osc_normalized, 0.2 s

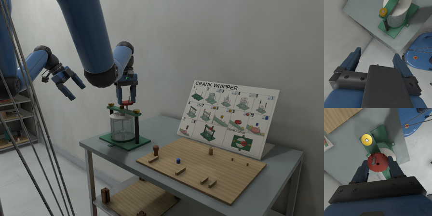R 488 77 202, 0 0 -100, -95 30 0, 55. L 393 328 226, 50 -30 -81, -83 -44 -35, 94. Base. Camera -196 -710 453, 74 62 -27, 65 -76 0

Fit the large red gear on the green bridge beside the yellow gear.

[-0.003, -0.002, -0.026, 0.001, 0.000, 0.005, 0.05, 0.000, 0.000, 0.000, 0.000, 0.000, 0.000, -1.00, 0.000, 0.000, 0.000]
